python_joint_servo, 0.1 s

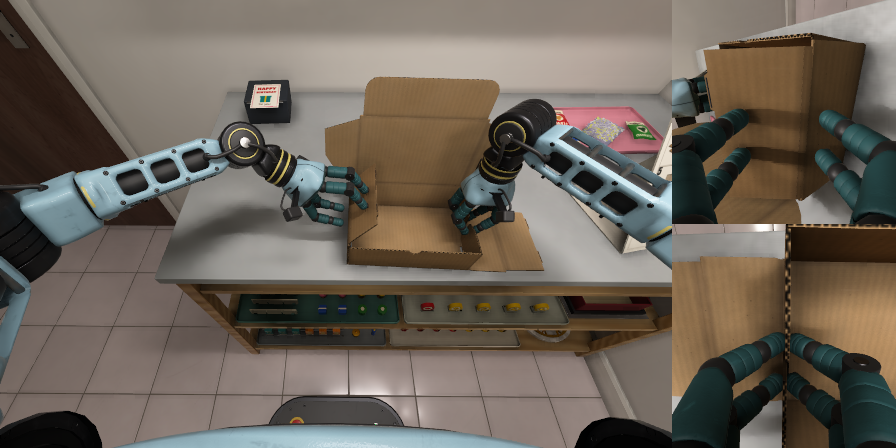R joints 60 53 -63 97 -105 97 131, 477 -266 850, -6 0 -100, 2 100 0, 0, tips 19 -5 130, 19 9 130, -19 7 130, -19 -7 129. L joints 70 39 -82 94 -64 48 124, 479 -20 901, -4 -80 -60, 3 60 -80, 54, tips 18 35 131, 19 -35 131, -19 -37 131, -19 35 131. Torso joints 651. Base. Head 1 55. Camera 125 2 1340, 58 1 -82, 1 -100 0
right.servo_j([1.046, 0.923, -1.102, 1.695, -1.831, 1.685, 2.281])
right.gripper.move(0.000)
right.move_thumb(0.019, -0.005, 0.130)
right.move_index(0.019, 0.009, 0.130)
right.move_middle(-0.019, 0.007, 0.130)
right.move_ring(-0.019, -0.007, 0.129)
left.servo_j([1.220, 0.675, -1.435, 1.635, -1.119, 0.844, 2.163])
left.gripper.move(0.054)
left.move_thumb(0.018, 0.035, 0.131)
left.move_index(0.019, -0.035, 0.131)
left.move_middle(-0.019, -0.037, 0.131)
left.move_ring(-0.019, 0.035, 0.131)
torso.move(0.651)
base.move(0.000, 0.000, 0.000)
head.move(0.010, 0.954)

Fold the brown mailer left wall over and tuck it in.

right.servo_j([1.043, 0.916, -1.107, 1.682, -1.832, 1.684, 2.272])
right.move_thumb(0.020, 0.004, 0.126)
right.move_index(0.019, 0.000, 0.126)
right.move_middle(-0.019, -0.003, 0.126)
right.move_ring(-0.019, 0.005, 0.124)
left.servo_j([1.368, 0.553, -1.573, 1.608, -1.300, 0.901, 2.407])
left.move_middle(-0.019, -0.037, 0.130)
